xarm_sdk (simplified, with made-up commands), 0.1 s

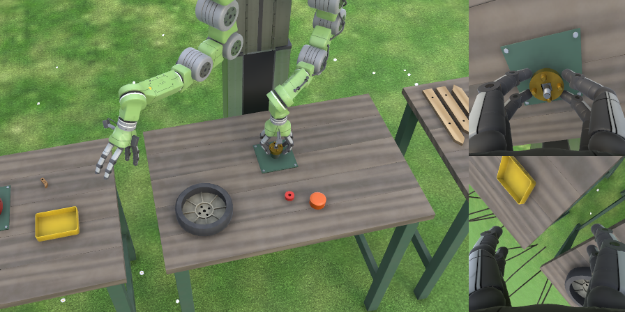R 434 -619 184, 30 -36 -88, -62 63 -47, 126, tips 18 -74 147, 18 74 147, -18 74 147, -18 -74 147. L 371 -48 53, 1 0 -100, -23 -97 0, 43, tips 19 29 146, 18 -30 147, -18 -31 146, -18 30 146. Base. Camera 1602 -488 1593, -62 14 -77, 23 97 0
right.set_servo_cartesian([433.8, -619.2, 184.5, -152.0, -2.0, -136.5])
right.set_gripper_position(850)
right.move_thumb(18.4, -73.9, 146.7)
right.move_index(18.4, 73.7, 146.7)
right.move_middle(-18.4, 73.7, 146.7)
right.move_ring(-18.4, -73.7, 146.7)
left.set_servo_cartesian([371.1, -48.5, 53.2, -180.0, -0.7, -13.5])
left.set_gripper_position(289)
left.move_thumb(19.1, 29.1, 146.3)
left.move_index(18.4, -29.9, 146.5)
left.move_middle(-18.4, -30.7, 146.3)
left.move_ring(-18.4, 29.7, 146.1)
base.move(0.0, 0.0, 0.0)

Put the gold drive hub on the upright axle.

right.set_servo_cartesian([433.7, -619.3, 184.5, -152.0, -2.0, -136.5])
right.move_index(18.4, 73.6, 146.7)
right.move_middle(-18.4, 73.6, 146.7)
right.move_ring(-18.4, -73.6, 146.7)
left.set_servo_cartesian([371.1, -48.6, 53.4, -180.0, -0.7, -13.5])
left.set_gripper_position(383)
left.move_thumb(18.1, 36.1, 146.3)
left.move_index(18.4, -35.8, 146.5)
left.move_middle(-18.4, -36.7, 146.3)
left.move_ring(-18.4, 36.7, 146.1)
base.move(0.0, -0.1, 0.0)
